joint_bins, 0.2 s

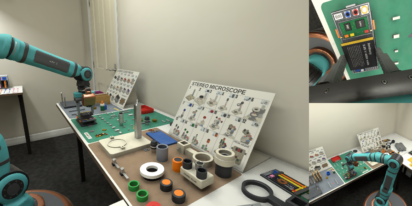R joints 19 -13 124 0 69 114, 479 -145 849, 0 1 -100, 73 -68 -1, 67. Base. Camera -507 -795 1182, 94 22 -24, 23 -97 0

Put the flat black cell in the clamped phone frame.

128 129 129 128 126 128 133 128 128 128
